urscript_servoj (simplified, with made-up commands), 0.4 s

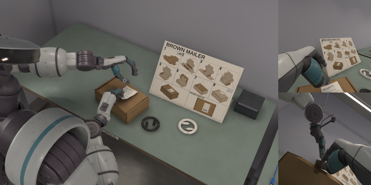R joints 21 20 -44 115 103 46 -96, 635 -1 912, 89 3 -45, 45 1 89, 0, tips 22 50 153, 30 65 155, 6 67 153. L joints 67 43 -64 107 32 -32 68, 749 -1 952, 16 -61 -77, -94 14 -31, 37, tips 21 -29 153, 29 -87 154, 6 -87 154. Torso joints 503. Base. Camera -244 -621 2053, 60 34 -72, 53 -85 3
right: servoj([0.3749, 0.3568, -0.7678, 2.0123, 1.7959, 0.8031, -1.6771])
right: rq_move(255)
right: set_thumb([0.022, 0.050, 0.153])
right: set_index([0.030, 0.065, 0.155])
right: set_middle([0.006, 0.067, 0.153])
left: servoj([1.1705, 0.7491, -1.1120, 1.8589, 0.5630, -0.5664, 1.1907])
left: rq_move(175)
left: set_thumb([0.021, -0.029, 0.153])
left: set_index([0.029, -0.087, 0.154])
left: set_middle([0.006, -0.087, 0.154])
set_torso([0.503])
set_base([0.000, 0.000, 0.0000])

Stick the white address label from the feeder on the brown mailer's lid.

right: servoj([0.3769, 0.3571, -0.7666, 2.0138, 1.7977, 0.8023, -1.6781])
right: set_thumb([0.023, 0.058, 0.150])
right: set_index([0.030, 0.058, 0.152])
right: set_middle([0.006, 0.064, 0.151])
left: servoj([1.0848, 0.7080, -1.1044, 1.8366, 0.4421, -0.5393, 1.2280])
left: rq_move(176)
set_base([0.000, 0.000, 0.0002])
